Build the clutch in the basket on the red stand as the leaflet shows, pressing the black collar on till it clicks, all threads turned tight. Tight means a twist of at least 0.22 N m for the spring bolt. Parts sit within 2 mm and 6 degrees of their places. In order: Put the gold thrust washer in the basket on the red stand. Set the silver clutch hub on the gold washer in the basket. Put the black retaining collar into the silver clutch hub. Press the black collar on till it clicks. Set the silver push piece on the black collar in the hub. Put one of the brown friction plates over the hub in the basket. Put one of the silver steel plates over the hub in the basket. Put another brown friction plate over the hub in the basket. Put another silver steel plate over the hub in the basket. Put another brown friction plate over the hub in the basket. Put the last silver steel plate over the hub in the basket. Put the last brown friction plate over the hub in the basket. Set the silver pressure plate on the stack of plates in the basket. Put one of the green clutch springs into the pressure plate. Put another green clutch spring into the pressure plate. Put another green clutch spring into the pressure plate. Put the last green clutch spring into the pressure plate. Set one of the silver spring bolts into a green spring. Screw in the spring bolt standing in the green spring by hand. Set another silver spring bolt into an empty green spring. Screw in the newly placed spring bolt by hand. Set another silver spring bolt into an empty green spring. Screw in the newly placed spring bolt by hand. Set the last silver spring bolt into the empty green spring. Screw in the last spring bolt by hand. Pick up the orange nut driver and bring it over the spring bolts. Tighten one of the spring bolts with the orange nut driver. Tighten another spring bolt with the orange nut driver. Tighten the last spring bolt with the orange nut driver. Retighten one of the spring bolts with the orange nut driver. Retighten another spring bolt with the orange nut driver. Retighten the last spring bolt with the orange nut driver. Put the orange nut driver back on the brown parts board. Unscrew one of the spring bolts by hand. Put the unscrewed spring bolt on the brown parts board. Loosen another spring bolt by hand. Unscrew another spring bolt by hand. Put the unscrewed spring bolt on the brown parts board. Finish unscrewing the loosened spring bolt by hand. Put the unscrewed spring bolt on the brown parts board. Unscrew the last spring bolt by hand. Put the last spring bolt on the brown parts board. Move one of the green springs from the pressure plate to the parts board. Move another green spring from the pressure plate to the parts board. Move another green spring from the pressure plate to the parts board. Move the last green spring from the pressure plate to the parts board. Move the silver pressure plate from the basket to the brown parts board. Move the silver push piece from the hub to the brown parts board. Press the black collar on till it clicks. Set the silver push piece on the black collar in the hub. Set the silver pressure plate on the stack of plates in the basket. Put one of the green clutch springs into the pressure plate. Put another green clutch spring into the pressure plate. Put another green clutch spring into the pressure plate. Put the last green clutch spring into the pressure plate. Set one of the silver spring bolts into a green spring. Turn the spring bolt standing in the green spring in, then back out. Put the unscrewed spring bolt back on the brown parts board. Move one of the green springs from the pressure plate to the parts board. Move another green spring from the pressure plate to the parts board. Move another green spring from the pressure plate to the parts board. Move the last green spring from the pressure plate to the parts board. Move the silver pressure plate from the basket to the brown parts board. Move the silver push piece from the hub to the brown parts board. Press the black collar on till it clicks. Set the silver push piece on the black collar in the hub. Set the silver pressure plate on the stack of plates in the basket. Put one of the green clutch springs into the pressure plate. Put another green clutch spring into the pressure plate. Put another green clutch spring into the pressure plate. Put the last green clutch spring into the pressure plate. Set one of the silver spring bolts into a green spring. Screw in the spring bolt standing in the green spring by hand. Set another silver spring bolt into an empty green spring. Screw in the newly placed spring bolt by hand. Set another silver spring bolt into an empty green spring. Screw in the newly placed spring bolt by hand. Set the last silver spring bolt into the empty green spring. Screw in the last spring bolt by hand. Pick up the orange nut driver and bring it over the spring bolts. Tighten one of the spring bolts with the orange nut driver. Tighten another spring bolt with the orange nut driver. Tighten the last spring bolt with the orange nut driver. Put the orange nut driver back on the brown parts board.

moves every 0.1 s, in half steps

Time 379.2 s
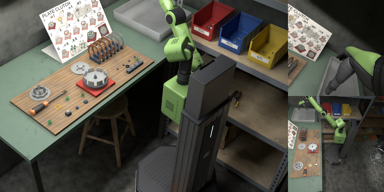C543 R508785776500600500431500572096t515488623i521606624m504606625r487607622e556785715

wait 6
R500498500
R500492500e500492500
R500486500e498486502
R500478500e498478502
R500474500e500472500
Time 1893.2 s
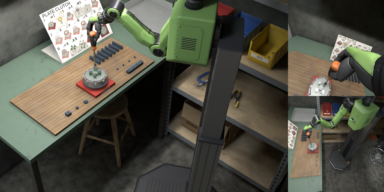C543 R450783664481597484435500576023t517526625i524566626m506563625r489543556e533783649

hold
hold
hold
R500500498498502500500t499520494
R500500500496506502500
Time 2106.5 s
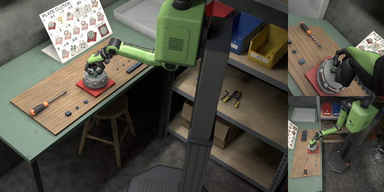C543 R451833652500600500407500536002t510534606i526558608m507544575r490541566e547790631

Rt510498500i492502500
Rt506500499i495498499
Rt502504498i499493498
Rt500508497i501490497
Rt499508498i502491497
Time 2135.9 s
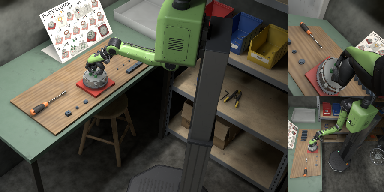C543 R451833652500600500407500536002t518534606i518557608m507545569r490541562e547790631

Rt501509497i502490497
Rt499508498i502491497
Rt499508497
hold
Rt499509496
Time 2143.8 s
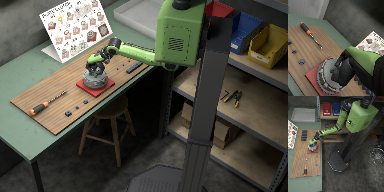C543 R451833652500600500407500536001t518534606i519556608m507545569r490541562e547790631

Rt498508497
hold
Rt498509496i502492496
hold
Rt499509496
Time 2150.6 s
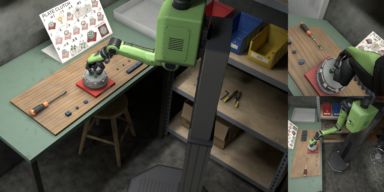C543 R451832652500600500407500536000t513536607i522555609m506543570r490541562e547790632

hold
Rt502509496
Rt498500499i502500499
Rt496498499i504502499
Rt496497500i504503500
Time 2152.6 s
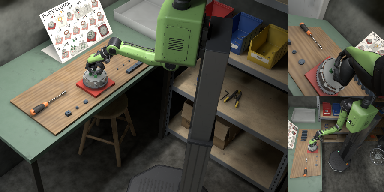C543 R451832652500600500407500536000t515536607i522555608m506543570r490541562e547790632

Rt499510496i501491496
Rt496502499i501498499
Rt495499499i502501499
Rt495498499i502503500
Rt498497500i502504500
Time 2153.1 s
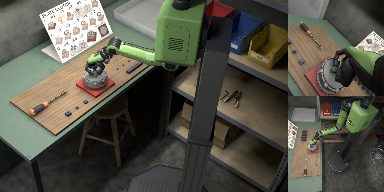C543 R451833652500600500407500536000t508536606i527555608m506543570r490541562e547790632

Rt503497500i498504500
Rt508497500i494504500
Rt510498500i492503500
Ri494500500
Rt503503499i497496499
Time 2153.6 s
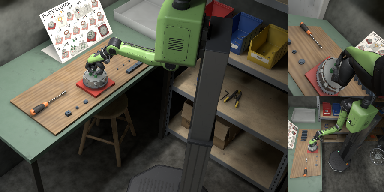C543 R451833652500600500407500536004t518533606i519559608m506543570r490541562e547790631

Rt501507498i500491498
Rt501509497i502490497
Rt499508497
Ri501492496
Rt498509496i501492496
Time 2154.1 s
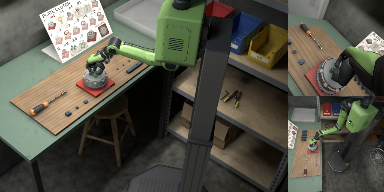C543 R451832652500600500407500536000t518535607i519556608m506543570r490541562e547790631

Rt498509496
Rt498509496
Rt498510496i502491496
hold
Rt500510496
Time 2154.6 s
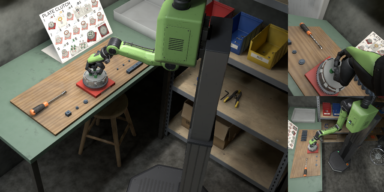C543 R451832652500600500407500536000t513536607i523554609m506543570r490541562e547790631

R500502500i499491495
Rt496501499i502499499
Rt495498499i503502499
Ri502504500
Rt500497500i499505500
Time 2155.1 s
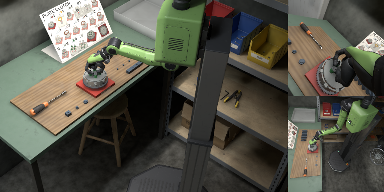C543 R451833652500600500407500536000t508535606i527556608m506543570r490541562e547790631

Rt506497500i495505500
Rt509497500i492504500
Rt508498500i493501500
Rt505501499i496497499
Rt502506498i500493498
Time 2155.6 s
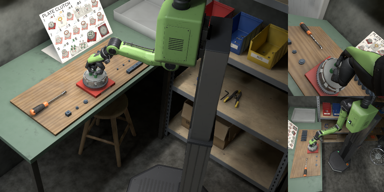C543 R451833652500600500407500536002t518533606i518558607m506543570r490541562e547790631

Rt501509497i502490497
Rt499508498i502491497
Ri501492497
Rt498508497
Rt498509496i501492496
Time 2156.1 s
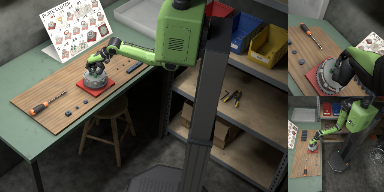C543 R451832652500600500407500536000t517535607i520556608m506543570r490541562e547790631

hold
Rt498510496i501491496
hold
Ri500492496
Rt500510496
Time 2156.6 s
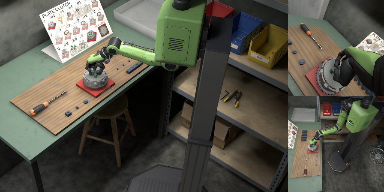C543 R451832652500600500407500536000t514536607i522554609m506543570r490541562e547790631

Rt496502499i503498499
Rt494499499i504501499
Ri504502499
Rt499498500i502504500
Rt504497500i497504500
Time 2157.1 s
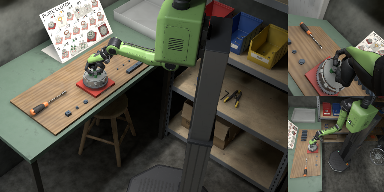C543 R451833652500600500407500536000t509535606i527557608m506543570r490541562e547790631

Rt508497500i493504500
Rt509497500i492503500
Rt506500500i495500500
Rt503504499i498495499
Rt501508497i501490497
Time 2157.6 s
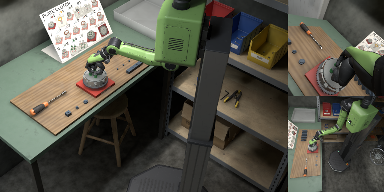C543 R451833652500600500407500536001t518534606i519557607m506543570r490541562e547790631

Rt500509497i501490497
Rt499508497
Rt498508497
Ri502492496
Rt498509496
Rt498509496
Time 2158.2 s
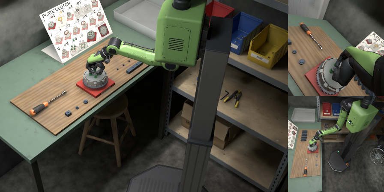C543 R451832652500600500407500536000t516535607i519556608m506543570r490541562e547790631

Ri502491496
Rt499510496
hold
Ri499491495
Rt496500499i503500499
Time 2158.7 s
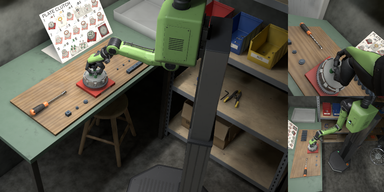C543 R451832652500600500407500536000t512537607i525554609m506543570r490541562e547790631

Rt495498499i503503499
hold
Rt502497500i499505500
Rt507497500i494504500
Rt510497500i491504500
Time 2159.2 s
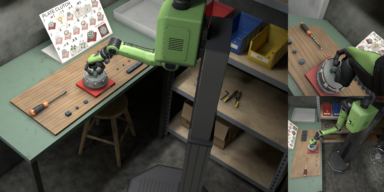C543 R451833652500600500407500536002t511534606i525558608m506543570r490541562e547790631

Ri493501500
Rt504502499i497497499
Rt501506498i500492498
Rt501510497i502489497
Rt499508498
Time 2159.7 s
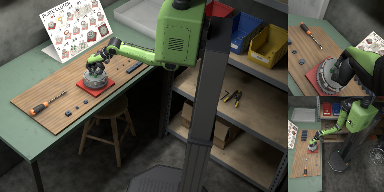C543 R451833652500600500407500536000t518534606i519556607m506543570r490541562e547790631

hold
Rt498509496i501492496
Rt498509496
hold
Rt499509496i502491496
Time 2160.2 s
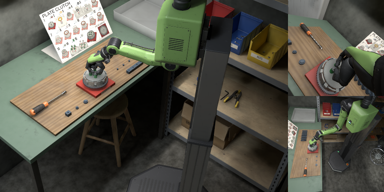C543 R451832652500600500407500536000t515535607i520555608m506543570r490541562e547790631

Rt499510496
hold
Rt500510496i498492495
Rt497501499i501499499
Rt495499499i503502499
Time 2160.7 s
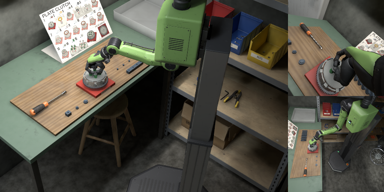C543 R451832652500600500407500536000t512537607i525553608m506543570r490541562e547790631

Rt495498499i503503500
Rt500497500i501504501
Rt505497500i496504500
Rt509497500i492504500
Rt509498500i492503500
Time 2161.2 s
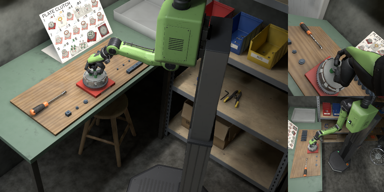C543 R451833652500600500407500536003t513533606i523559608m506543570r490541562e547790631

Rt505501500i495499500
Rt502505498i499494498
Rt500509497i501490497
Rt499508497i502490496
hold
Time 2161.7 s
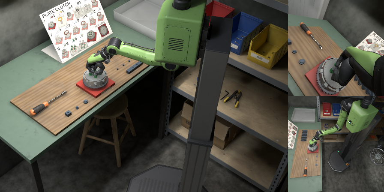C543 R451832652500600500407500536000t518535607i519556608m506543570r490541562e547790631

Rt499508497
Rt499508496
Rt498509496i502491496
Rt498509496
Rt498510496
hold
Rt499510496i500491495
